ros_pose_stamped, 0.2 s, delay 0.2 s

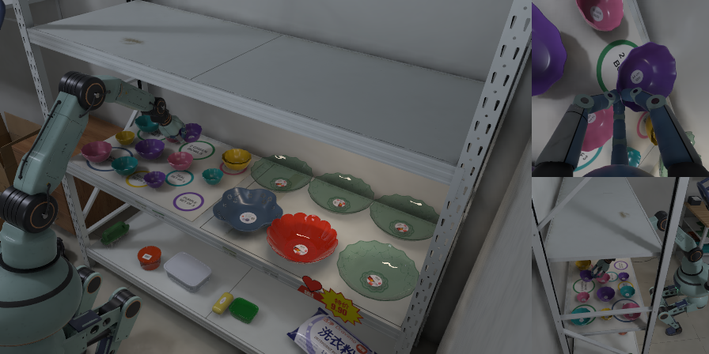R 695 49 102, 57 2 -82, 43 -86 28, 0, tips 0 -7 145, 8 5 146, -7 2 144. Base. Camera -516 -1087 1070, 70 42 -58, 53 -85 4
pose: {position: {x: 0.6953, y: 0.0495, z: 0.1018}, orientation: {x: 0.919, y: 0.258, z: 0.290, w: 0.072}}
gripper: {position: 0.0000}
thumb: {thumb_x: 0.0000, thumb_y: -0.0067, thumb_z: 0.1451}
index: {index_x: 0.0076, index_y: 0.0053, index_z: 0.1464}
middle: {middle_x: -0.0072, middle_y: 0.0019, middle_z: 0.1443}
base: {forward: 0.0000, left: 0.0000, turn_left: 0.000}

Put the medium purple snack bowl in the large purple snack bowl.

pose: {position: {x: 0.6333, y: 0.1129, z: 0.1030}, orientation: {x: 0.915, y: 0.272, z: 0.291, w: 0.068}}
gripper: {position: 0.0025}
thumb: {thumb_x: 0.0000, thumb_y: 0.0057, thumb_z: 0.1381}
index: {index_x: -0.0104, index_y: -0.0059, index_z: 0.1336}
middle: {middle_x: 0.0088, middle_y: -0.0044, middle_z: 0.1345}
base: {forward: -0.0001, left: 0.0001, turn_left: 0.000}
